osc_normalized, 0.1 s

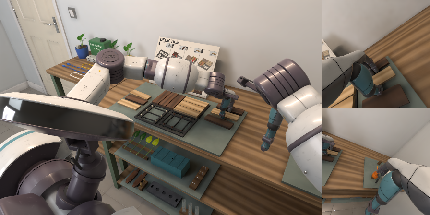R 644 -264 277, 0 0 -100, 97 -26 0, 119, tips 21 -14 152, 30 130 154, 6 130 155. L 933 74 40, 3 1 -100, -99 -16 -4, 48, tips 21 -25 153, 30 -94 155, 6 -93 154. Base. Camera 56 -382 753, 56 59 -57, 70 -72 -6

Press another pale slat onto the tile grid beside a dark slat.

[0.000, 0.000, 0.000, 0.000, 0.000, 0.000, -1.00, 0.000, 0.000, 0.000, 0.000, 0.000, 0.000, 0.000, 0.000, 0.000, 0.025, 0.003, 0.006, -0.004, 0.035, 0.000, 0.13, 0.000, 0.000, 0.000, 0.000, 0.000, 0.000, 0.000, 0.000, 0.000, 0.000, 0.000, 0.000]
